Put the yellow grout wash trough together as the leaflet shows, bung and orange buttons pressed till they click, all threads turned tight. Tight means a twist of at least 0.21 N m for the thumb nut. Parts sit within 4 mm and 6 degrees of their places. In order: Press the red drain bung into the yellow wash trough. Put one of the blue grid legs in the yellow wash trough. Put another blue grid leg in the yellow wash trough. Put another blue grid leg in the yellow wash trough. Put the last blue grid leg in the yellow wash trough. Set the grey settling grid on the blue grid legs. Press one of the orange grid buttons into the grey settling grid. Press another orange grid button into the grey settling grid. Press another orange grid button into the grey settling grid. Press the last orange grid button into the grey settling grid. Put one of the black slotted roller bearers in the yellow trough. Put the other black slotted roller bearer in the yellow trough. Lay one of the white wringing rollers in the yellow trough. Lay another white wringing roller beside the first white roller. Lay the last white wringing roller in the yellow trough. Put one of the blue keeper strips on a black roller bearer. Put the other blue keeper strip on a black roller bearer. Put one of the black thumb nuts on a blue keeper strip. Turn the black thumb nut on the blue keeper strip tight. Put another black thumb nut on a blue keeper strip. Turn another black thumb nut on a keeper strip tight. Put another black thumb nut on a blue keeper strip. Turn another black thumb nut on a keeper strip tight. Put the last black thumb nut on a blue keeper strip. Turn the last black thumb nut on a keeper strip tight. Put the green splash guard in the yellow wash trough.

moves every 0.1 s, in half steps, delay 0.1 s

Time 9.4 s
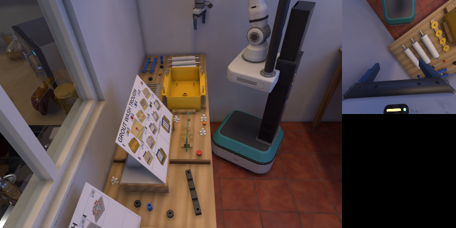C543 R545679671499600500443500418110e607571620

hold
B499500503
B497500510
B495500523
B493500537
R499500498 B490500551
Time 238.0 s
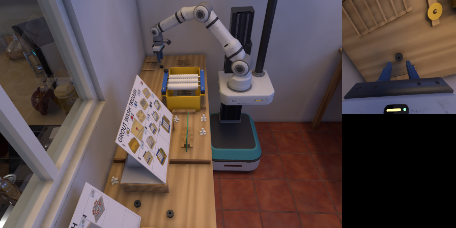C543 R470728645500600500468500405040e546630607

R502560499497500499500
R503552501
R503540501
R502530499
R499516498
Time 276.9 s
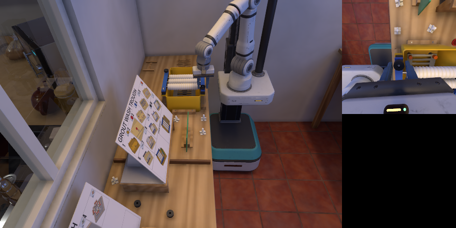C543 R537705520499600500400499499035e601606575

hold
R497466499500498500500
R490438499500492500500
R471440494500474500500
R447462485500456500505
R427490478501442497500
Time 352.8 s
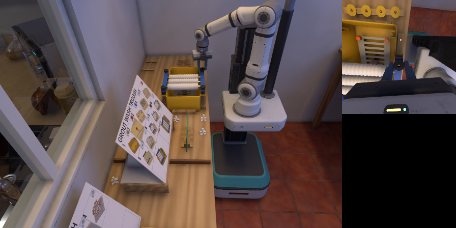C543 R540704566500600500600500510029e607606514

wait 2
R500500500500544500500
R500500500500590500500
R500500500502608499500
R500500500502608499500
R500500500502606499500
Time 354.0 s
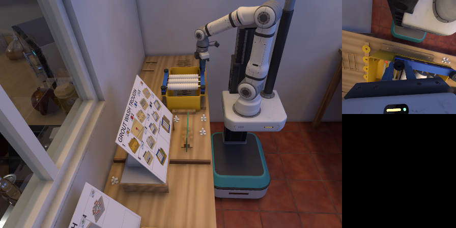C543 R540704566499600499515499401029e607606514

R500498500501608497500
R500498500502608499500
R500498500502608499500
R500498500501608497500
R500498500502608496500
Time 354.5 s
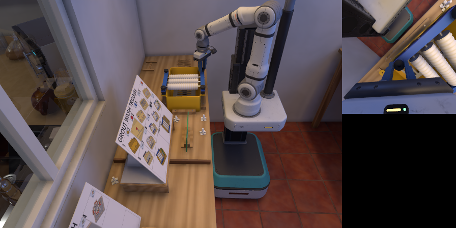C543 R540704566499600499418499442029e607606514

R500498500502608496500
R499498498501608497500
R499498498501608497500
R499498498501608497500
R499498498501608497500
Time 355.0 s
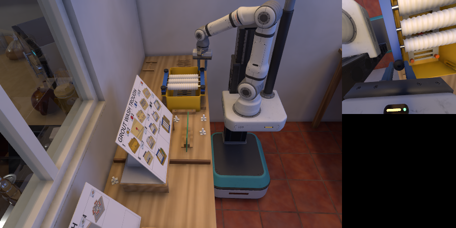C543 R540704566499600499404499529029e607606514

R499498498501608497500
R499498498501608497500
R499498498501608497500
R499498498499608498500
R499498498499608498500
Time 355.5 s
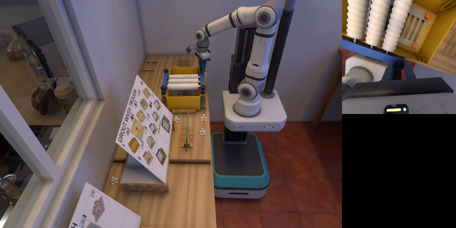C543 R540704566500600500473500596029e607606514

R499498498499600498500
R499498498500564500500
R499498498500524500510
R499498498500504500506
hold
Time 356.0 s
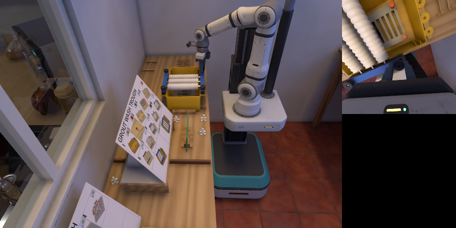C543 R540704566500600500540500592029e607606514

hold
R500500500499492498500
R500500500499454498500
R500500500498414501500
R500500500498396501500
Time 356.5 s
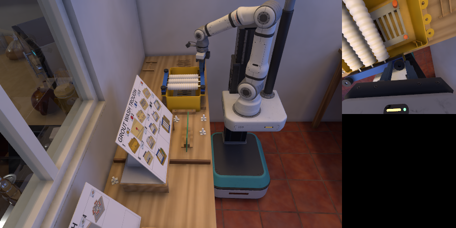C543 R540704566500600500527500596035e607606514

R500500500498392501500
R500500500498392501500
R500500500498392501500
R500498500500392500500
R500498500500392500500
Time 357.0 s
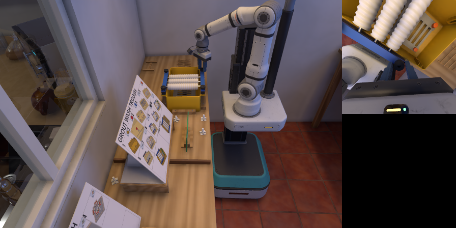C543 R540704566500600499434501576035e607606514

R500500500498392501500
R500500500498392501500
R500500500498392501500
R500500500498392501500
R500500500498392501500
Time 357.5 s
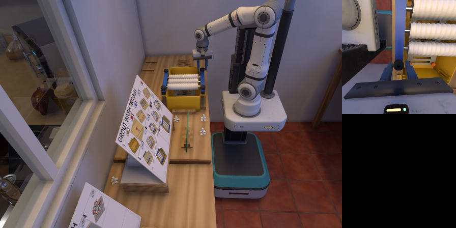C543 R540704566500600499403500475035e607606514

R500500500500392500500
R500500500500392500500
R500500500498392501500
R500500500498392501500
R500498500500392500500
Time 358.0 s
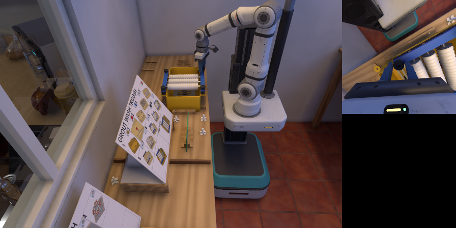C543 R540704566500600499460499408035e607606514

R500498500500392500500
R500500500498392501500
R500500500498392501500
R500500500500392500500
R500500500500392500500
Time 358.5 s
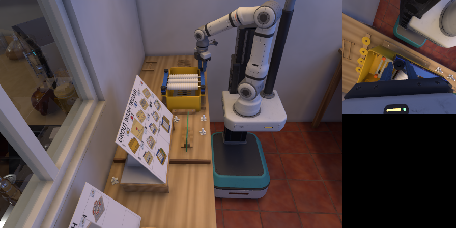C543 R540704566500600499556499417035e607606514

R500500500498392501500
R500500500498392501500
R500500500498400501500
R500500500500438500500
R500500500500478500500
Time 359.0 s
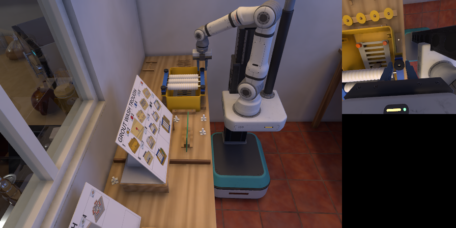C543 R540704566500600499600500501035e606606515

hold
hold
R500500500501500502465
hold
R500500500500500500500
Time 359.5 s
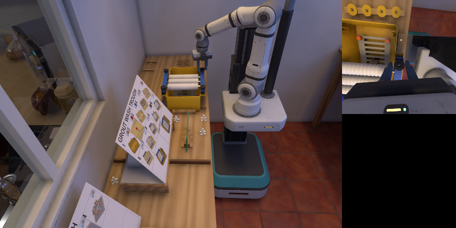C543 R540704566500600500599500511035e607606514

hold
hold
hold
hold
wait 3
R499500498500544500500
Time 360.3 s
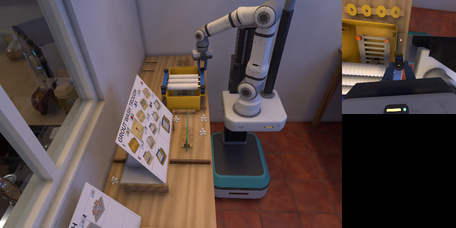C543 R540704566500600500599500511027e607606514

R499500498500590500500
R499500498500608500500
R499500498502608499500
R499500498502608499500
R499500498502610499500
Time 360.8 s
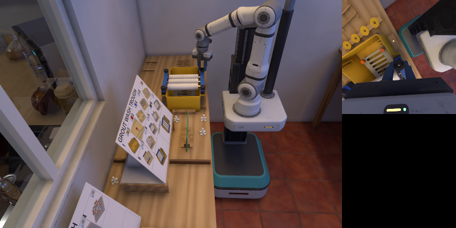C543 R540704566500600500582500443027e607606514

R499500498500610500500
R499500498500608500500
R499500498500608500500
R499500498500608500500
R499500498502610499500
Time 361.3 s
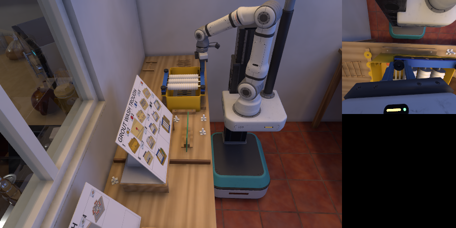C543 R540704566500600500496500400027e607606514

R499500498502610499500
R500500500502608499500
R500498500502608499500
R500498500502608499500
R500498500502608499500
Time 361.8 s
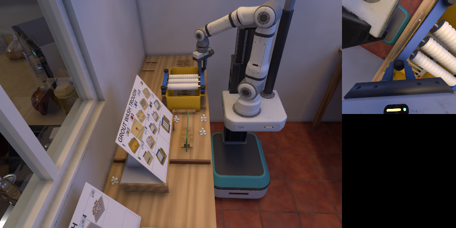C543 R540704566500600499413499451027e607606514

R500498500501608497500
R500498500501608497500
R500498500502608496500
R500498500502608496500
R500498500501608497500
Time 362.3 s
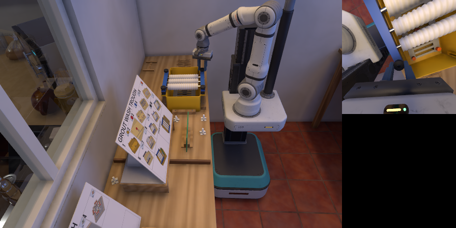C543 R540705566499600500417499556027e607606514

R500498500501608497500
R500498500501608497500
R500498500499608498500
R500498500499610498500
R500498500499602498500
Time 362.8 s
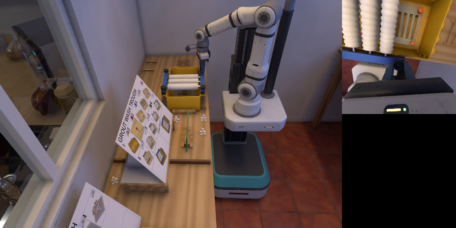C543 R540705566499600500492500600027e607606514

R499498498499564498500
R499498498499524498510
R499498498499504498508
hold
hold
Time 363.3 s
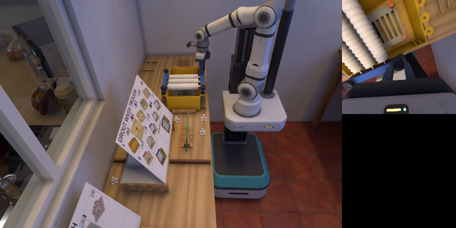C543 R540705566500600500541500591028e607606514

R500500500500492500500
R500500500500454500500
R500500500500414500500
R500500500498396501500
R500500500498392501500
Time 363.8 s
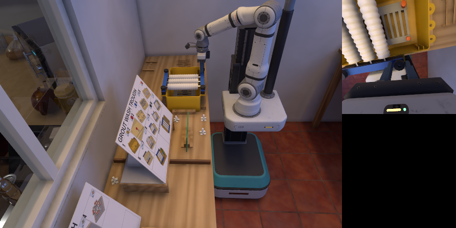C543 R540704566500600500509500600035e607606514

R500500500498392501500
R500500500498392501500
R500500500500392500500
R500498500500392500500
R500498500498390501500
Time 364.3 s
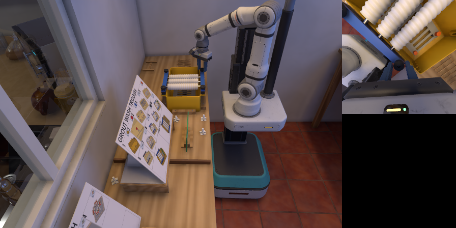C543 R540704566500600500421500561035e607606514

R500500500498390501500
R500500500500392500500
R500500500500392500500
R500500500498392501500
R500500500498392501500
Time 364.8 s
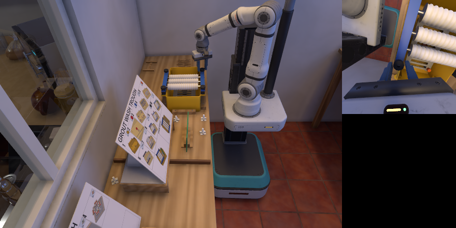C543 R540704566500600500406500465035e607606514

R500500500500392500500
R500500500500392500500
R500500500500392500500
R500500500498392501500
R502498499498392501500
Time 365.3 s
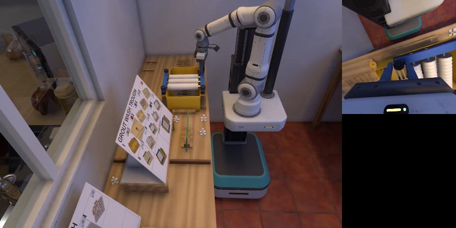C543 R540704566500600500480500402035e607606514

R500498500500392500500
R500500500500392500500
R500500500500392500500
R500500500498392501500
R500500500498390501500
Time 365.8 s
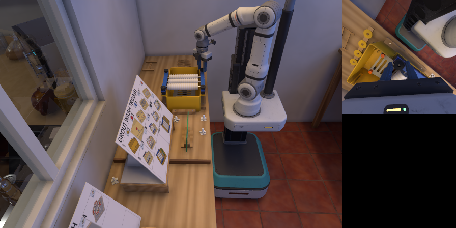C543 R540704566500600500572500430035e607606514

R500500500500390500500
R500500500500400500500
R500500500500438500500
R500500500500476500500
hold
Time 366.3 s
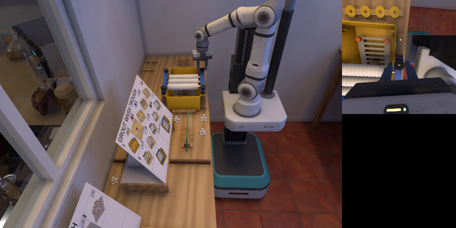C543 R540704566500600500599500510035e606606515

hold
R500500500500502500465
hold
hold
hold
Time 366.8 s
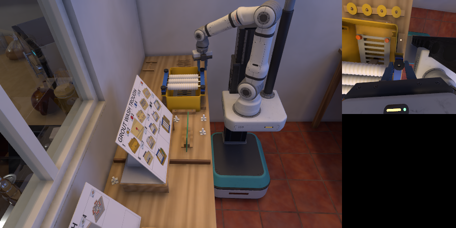C543 R540704566500600500599500512029e607606514

hold
hold
R498500501500544500500
R498500501500590500500
R500500500500608500500
R500500500502608499500
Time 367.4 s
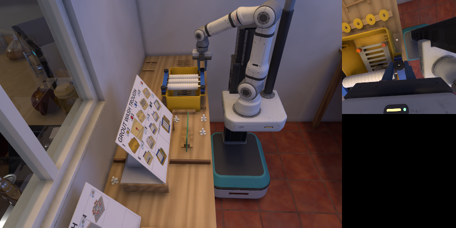C543 R540704566500600499596500471028e606606515

R500500500502608499500
R500500500502608499500
R500500500502608499500
R500500500502608499500
R500500500502610499500
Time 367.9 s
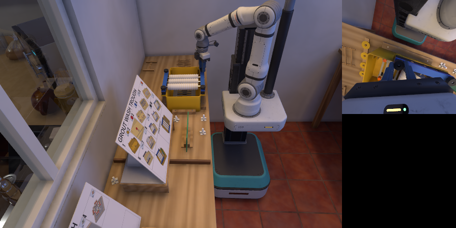C543 R540705566500600499526499404028e607606514

R500500500502610499500
R500500500502608499500
R500500500502608496500
R500500500501608497500
R499500498501608497500
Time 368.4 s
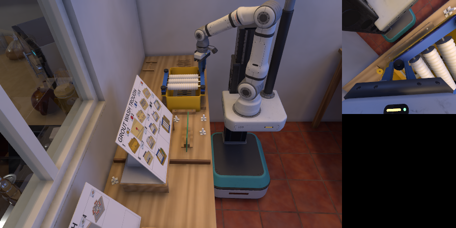C543 R540705566500600499432499427028e607606514

R499500498502608499500
R499500498502608496500
R499500498501608497500
R499500498501608497500
R499500498501610497500
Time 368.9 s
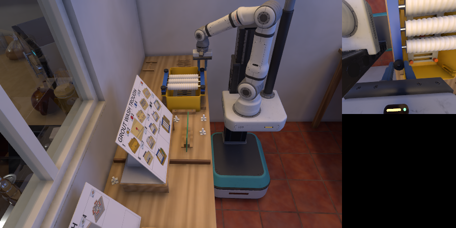C543 R540705566500600500402500518028e607606514

R499500498500610500500
R499500498500608500500
R499500498500608500500
R499500498500608500500
R499500498502608499500
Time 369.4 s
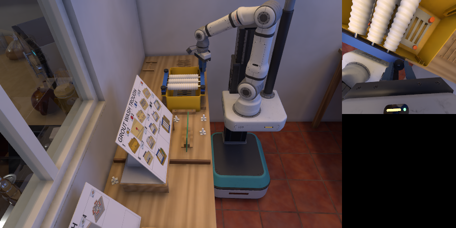C543 R540705566500600500472500596028e607606514

R499498498501610497500
R497498499502602499500
R497498499502564499500
R497498499502524499510
R497498499500504500506
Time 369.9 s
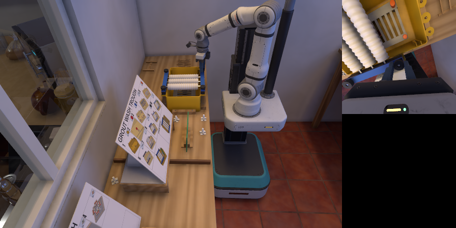C543 R540705566500600499540501591028e606606515

hold
hold
R501500502502492499500
R501500502501454502500
R500500500498414501500
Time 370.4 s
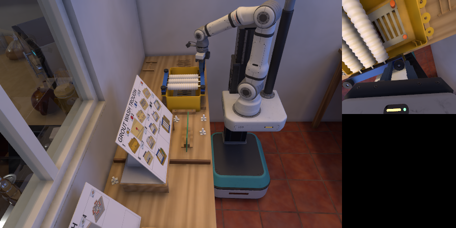C543 R540705566500600500535500594034e606606515

R502500499500394500500
R500500500500392500500
R500500500498392501500
R500500500498390501500
R500500500498390501500
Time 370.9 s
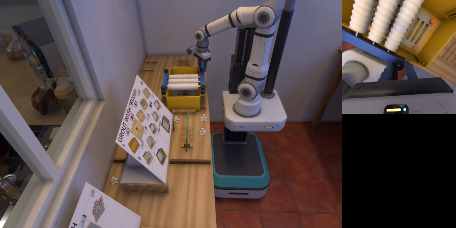C543 R540705566500600500442500581034e606606515

R501498497498392501500
R500500500498392501500
R500500500500390500500
R500500500500390500500
R500500500498392501500
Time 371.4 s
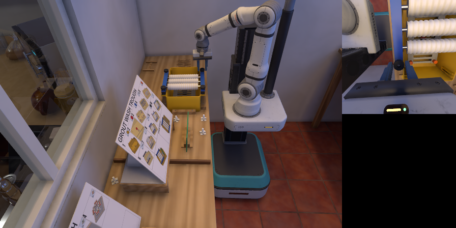C543 R540705566500600500400500493034e607606514

R500500500498392501500
R500500500500392500500
R500500500500390500500
R500500500498390501500
R500500500498392501500
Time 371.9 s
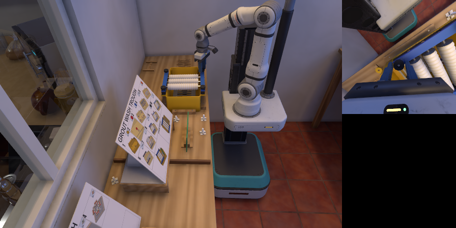C543 R540705566500600500453500412034e607606514

R500498500500392500500
R500498500500390500500
R500500500498390501500
R500500500498392501500
R500500500500392500500
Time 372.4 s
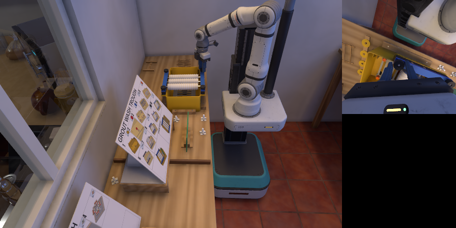C543 R540705566500600499550499414034e606606515

R500500500500390500500
R500500500498390501500
R500500500498392501500
R500500500499400503500
R499500498501436502500
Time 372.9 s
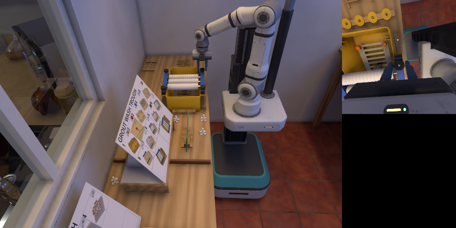C543 R540705566500600499600500505034e606606515

R500500500500476500500
R500500500
hold
R500500500500500500466
hold
